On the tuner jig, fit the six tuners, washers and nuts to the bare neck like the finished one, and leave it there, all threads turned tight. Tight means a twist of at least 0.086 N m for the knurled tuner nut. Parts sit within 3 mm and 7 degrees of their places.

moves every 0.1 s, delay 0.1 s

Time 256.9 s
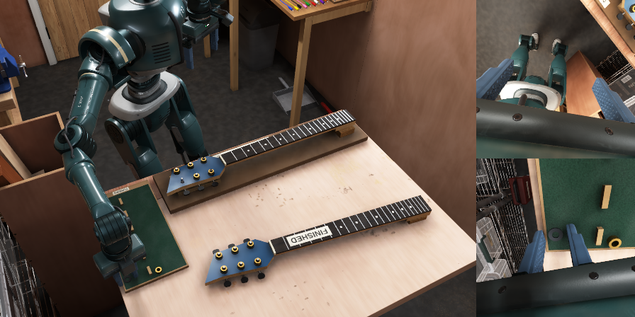C546 R430764401500600501581499559026e395711467 L473700548500600501444501417110e522662603

hold
hold
hold
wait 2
R499494499
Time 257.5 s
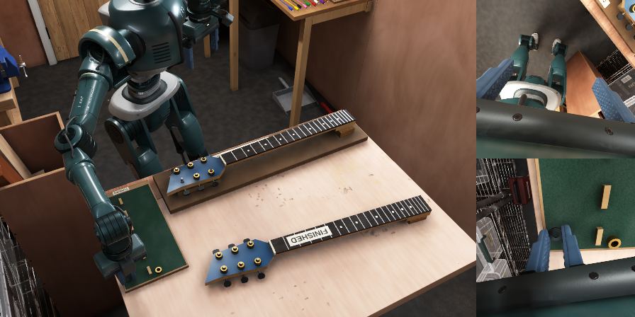C546 R430764401500600501581500559017e395711467 L473700548500600501444501417110e522662603

R500486500
R501475502
R503467507
R507466515
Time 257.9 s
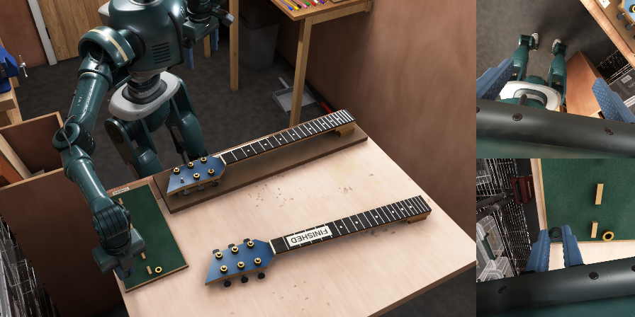C546 R430757402500600500581500559017e395710467 L473700548500600501444501417110e522662603

R511470524
R514481531500501499500
R516490537
R518496543
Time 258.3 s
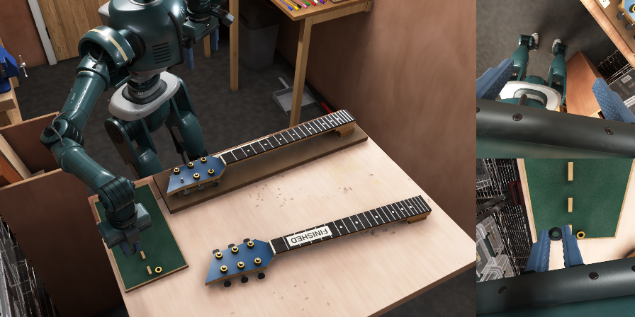C546 R435746413500600500581500558017e388707468 L473700548500600501444501417110e522662603

R519499547
R521500549e487498503
R521501549e491497502
R521501549
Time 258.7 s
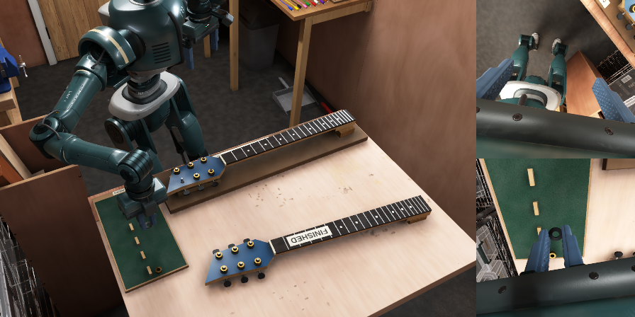C546 R442745432500600499581500558017e380707469 L473700548500600501444501417110e522662603

R522500550
R522500550
R521500549
R519500544
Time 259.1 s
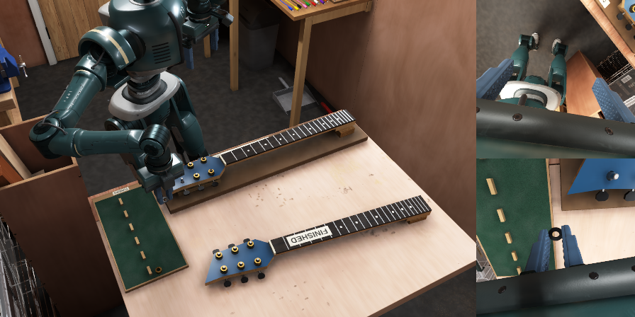C546 R451745453500600500581500558017e380707469 L473700548500600501444501417110e522662603

R516500538500500499500
R513501530
R510501523
R508504517
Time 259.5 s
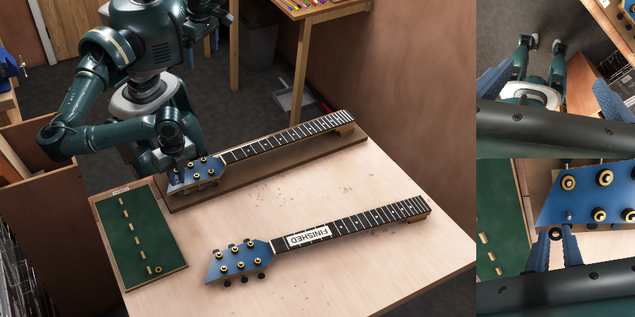C546 R457745468500600499581500558017e384709469 L473700548500600501444501417110e522662603

R505505512
R503504507
hold
hold
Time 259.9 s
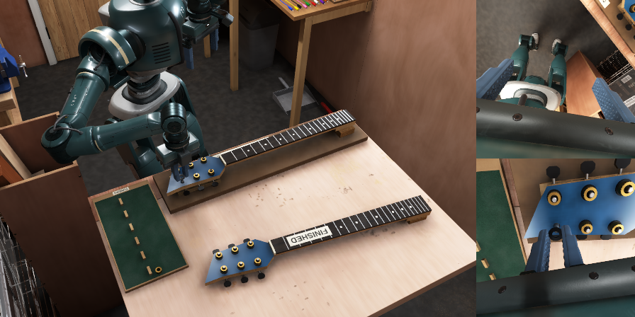C546 R459747472500600500581500558017e387711468 L473700548500600501444501417110e522662603

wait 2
R500501500
R500502500
R500504501501500500500
R500505501
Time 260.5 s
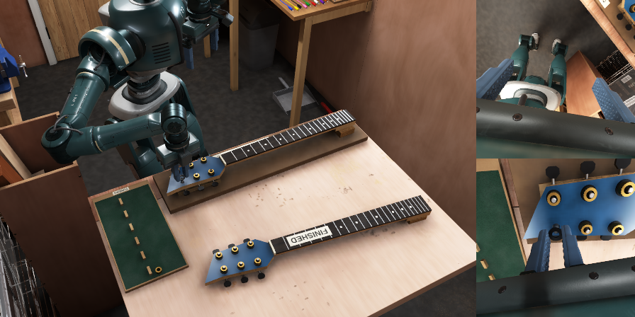C546 R459748472500600500581500558017e387711468 L473700548500600501444501417110e522662603

R500505500
R500505500
R500506500
R500506500
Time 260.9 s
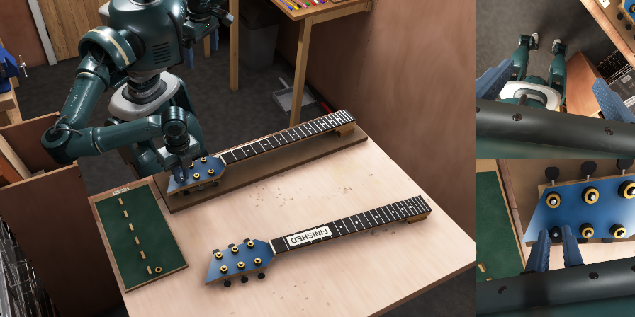C546 R459750472500600501581499558017e386711468 L473700548500600501444501417110e522662603

R500506500
R500506500
R500505500
R500503500
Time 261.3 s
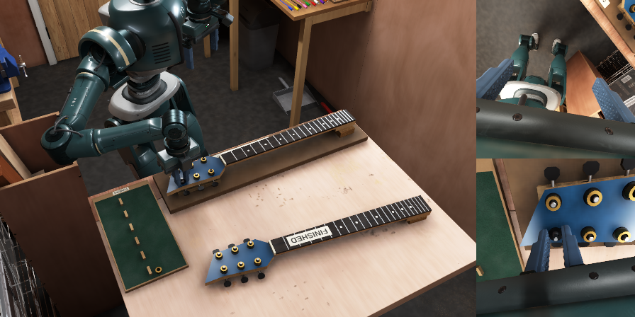C546 R459752472500600501581499558017e386712469 L473700548500600501444501417110e522662603

hold
hold
R500501500500500500510
R500501500500500500508
hold
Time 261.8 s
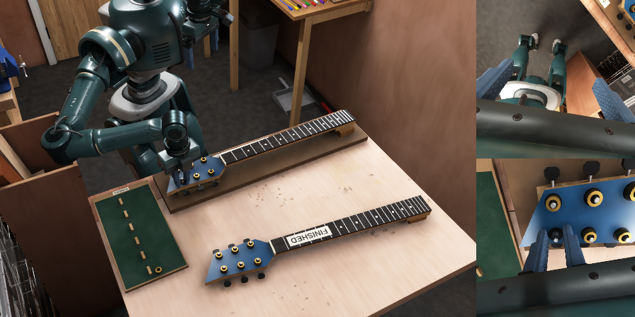C546 R459753472501600500581499558025e386712469 L473700548500600501444501417110e522662603

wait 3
R499494499
R499487498
R499482492500499500500
R498483485500497500503
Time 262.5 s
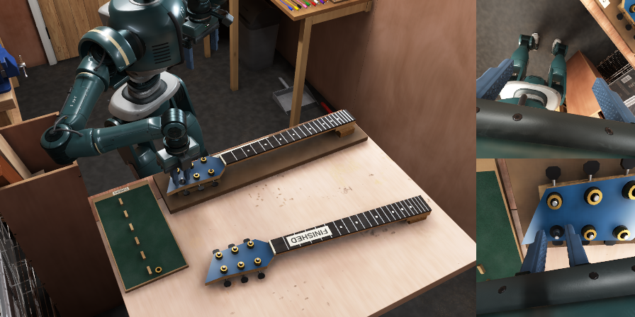C546 R459750472500600500581500558025e386711468 L473700548500600501444501417110e522662603

R497490477500492500500
R495497469500487500500
R493500460500479500500
R492501452499473500500
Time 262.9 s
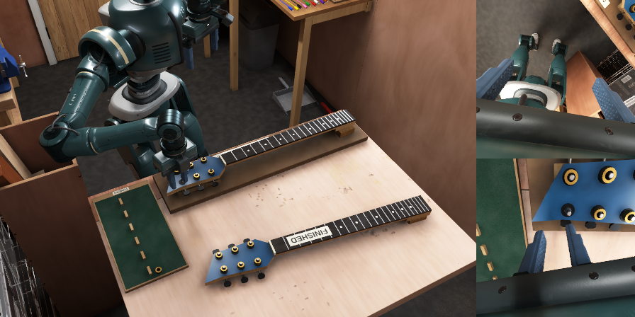C546 R458746463500600501575499567028e386710468 L473700548500600501444501417110e522662603

R491501447499469500500
R491501446499468500500
R491501446500467500500
R492502447500467500500
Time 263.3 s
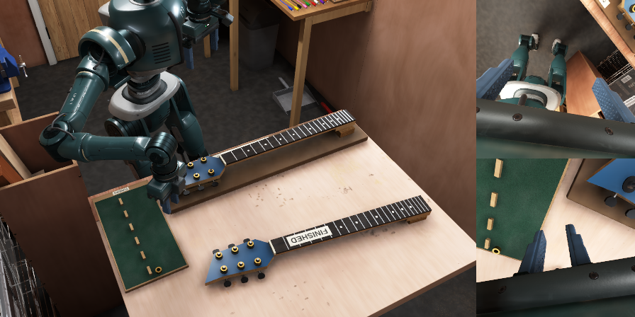C546 R454746442501600500541499591028e387709468 L473700548500600501444501417110e522662603

R492501448499469500500
R492501451499470500500
R493504457499473500500
R495510464499477500500
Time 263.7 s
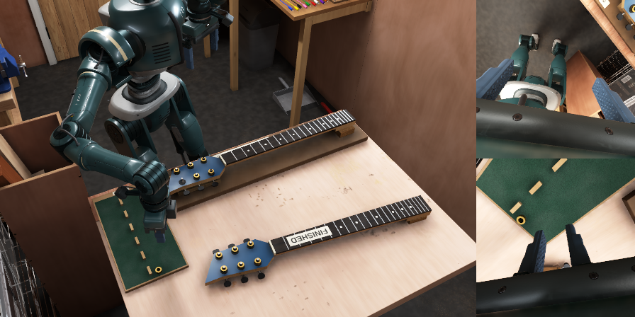C546 R451746420501600501497499600028e395708467 L473700548500600501444501417110e522662603

R496518472499481500500
R497525480499484501500
R499525489499490501500
R500520496
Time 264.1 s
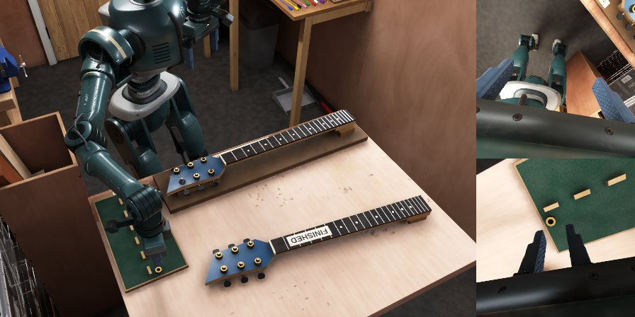C546 R449753408501600501469499595028e404708467 L473700548500600501444501417110e522662603

R500510499
R500503500
hold
hold
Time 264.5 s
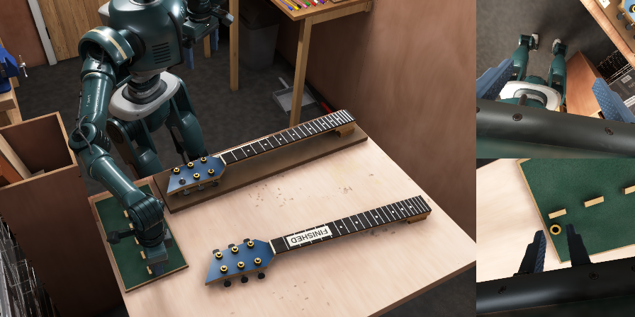C546 R449758407500600500466500594028e405709467 L473700548500600501444501417110e522662603

R500500500500499500500
hold
hold
R501506500
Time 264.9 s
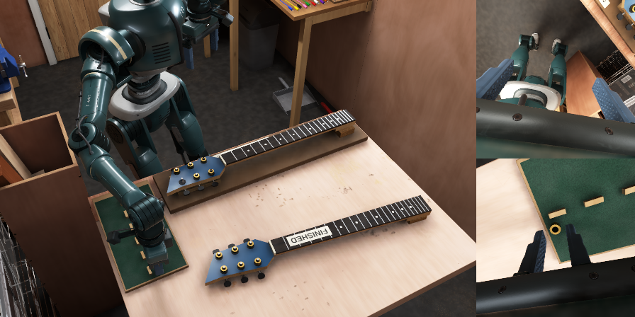C546 R449758407500600500465500594028e405710467 L473700548500600501444501417110e522662603

R501511500
R501513500
R500511499
R500507500
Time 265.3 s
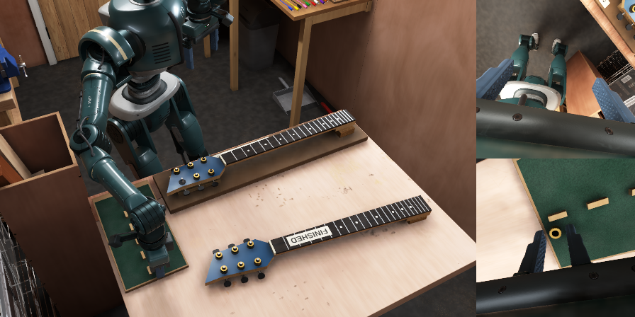C546 R449762407500600500465500594028e405711467 L473700548500600501444501417110e522662603

hold
hold
R500499500500501500481
hold
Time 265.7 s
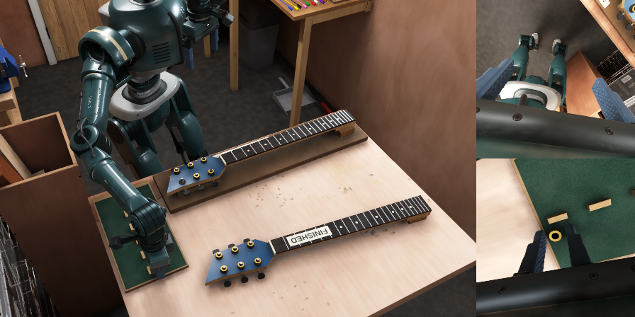C546 R449764407500600500465500594028e405712467 L473700548500600501444501417110e522662603

hold
hold
hold
R500500500500499500494
hold
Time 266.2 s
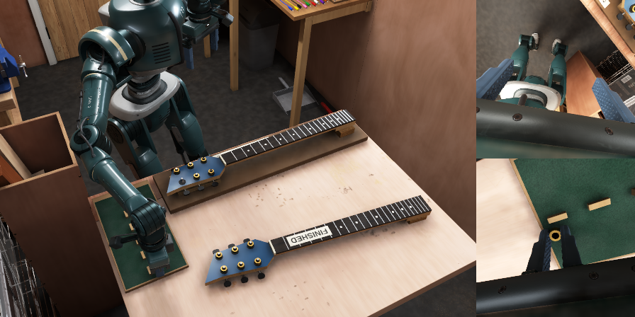C546 R449763407500600500466500594015e405711467 L473700548500600501444501417110e522662603

hold
R500494499
R500486500
R500475503500494500500
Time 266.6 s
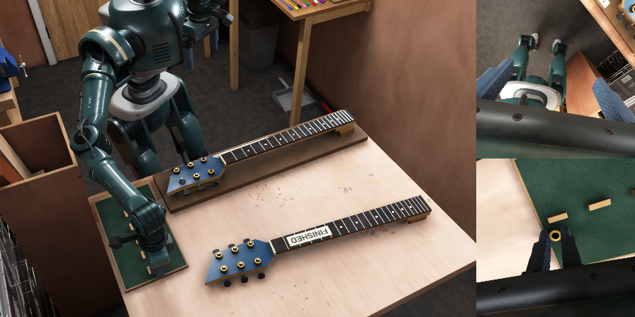C546 R449763407500600500465500594015e405711467 L473700548500600501444501417110e522662603

R501467507500485499500
R503466515500473499500
R505470524501462500500
R506479533501457500500
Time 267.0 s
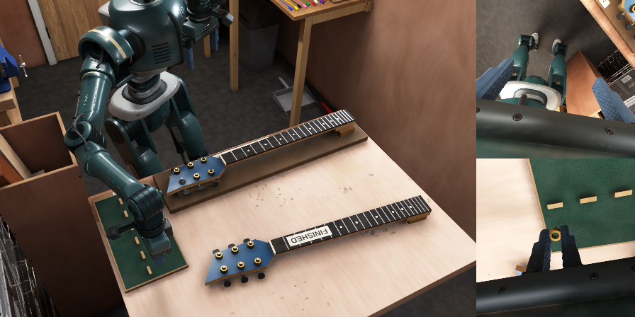C546 R450750410501600500446501584015e401707467 L473700548500600501444501417110e522662603

R506488538501457500500
R506496541501457500500
R507499542501456500500
R507500542501456500500
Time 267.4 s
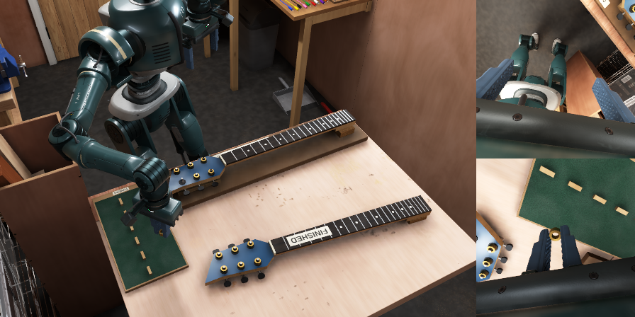C546 R452744425501600500407501537015e392707467 L473700548500600501444501417110e522662603

R507501542501456500500
R507501541501456500500
R508500541501456500500
R507500541501457500500
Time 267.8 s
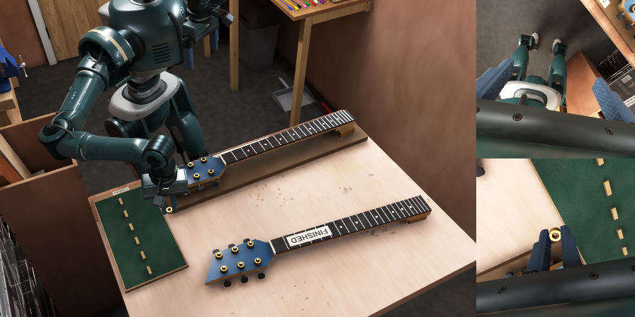C546 R455744442500600500404500473015e386707468 L473700548500600501444501417110e522662603

R507500541501457500500
R507500540501460500500
R506500537501465500500
R505500530501476500500
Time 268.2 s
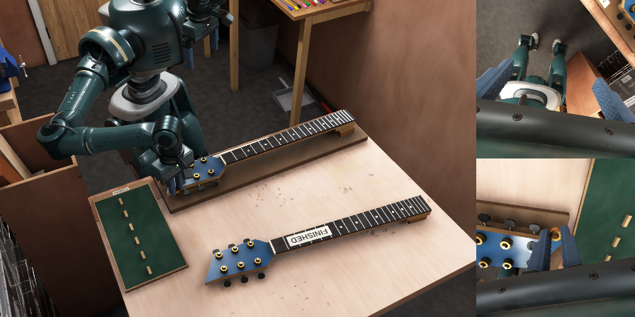C546 R457744459500600500437500422015e385707468 L473700548500600501444501417110e522662603

R504501524501486500500
R503503518
R502506513
R501504508
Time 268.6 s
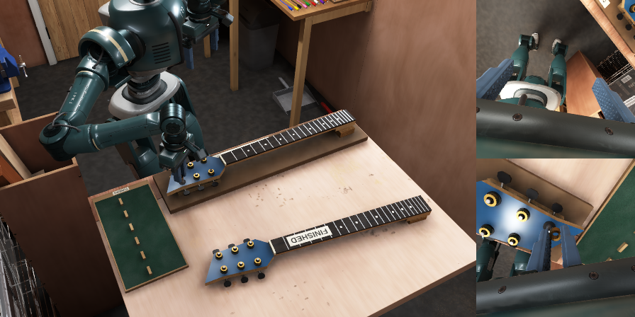C546 R459745470500600501458501409015e387708468 L473700548500600501444501417110e522662603

R501502503500500499500
hold
R500500499500500500500
hold
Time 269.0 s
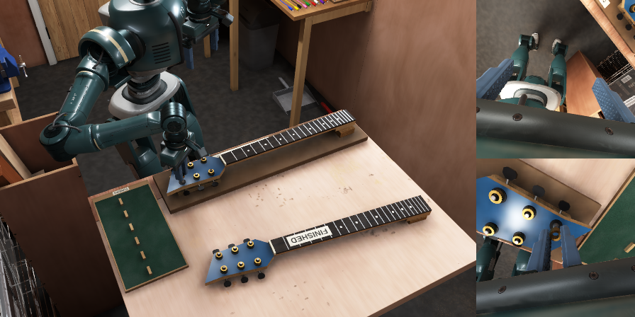C546 R459746472501600501458501409015e386708468 L473700548500600501444501417110e522662603

hold
hold
R499502501499500500500
R499505501e498496500
R499506500e498496500
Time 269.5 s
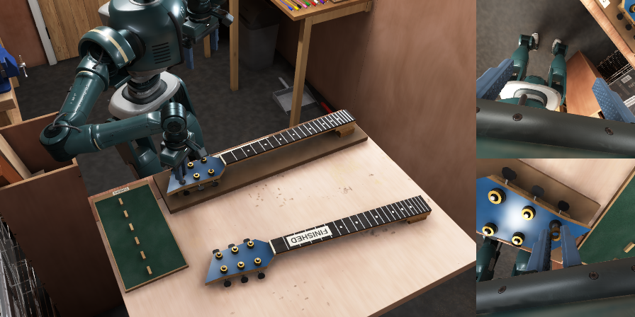C546 R459746472500600500458501409015e386708468 L473700548500600501444501417110e522662603

R500505500e499499500
R500505500e500503501
R500505500e500503501
R500505500e499500500
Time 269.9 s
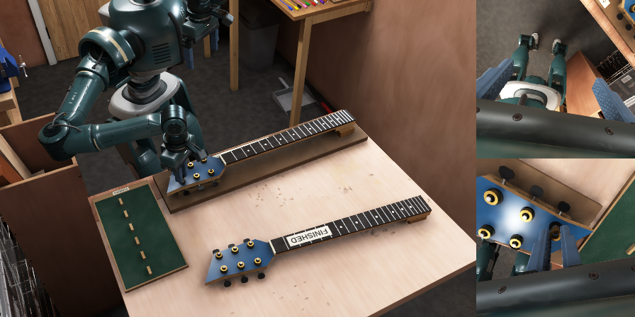C546 R459749472500600500458500409015e386708468 L473700548500600501444501417110e522662603

R500505500
R500504500
R500504500
R500504500
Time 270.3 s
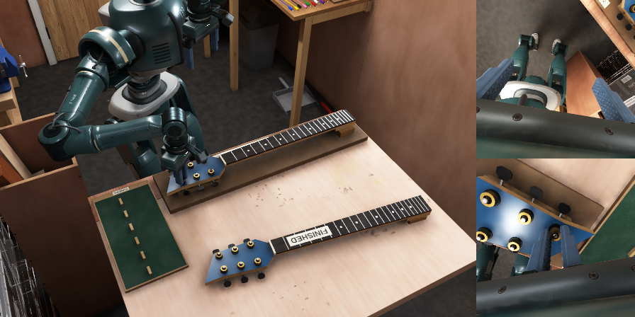C546 R459751472500600500458500409015e386708468 L473700548500600501444501417110e522662603

hold
R500500500
hold
hold
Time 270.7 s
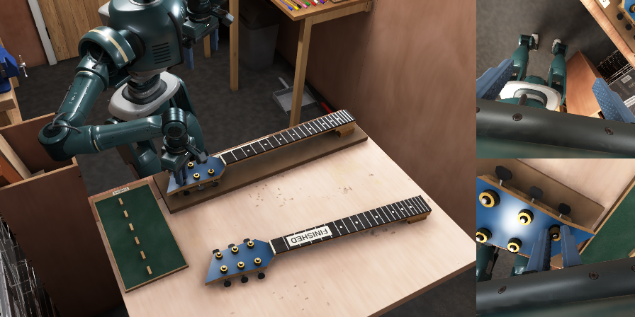C546 R459751472500600500458500409015e386708468 L473700548500600501444501417110e522662603

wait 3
R500500500500523500500
R500500500500547500500
R500500500500557500500
R500500500500558500500
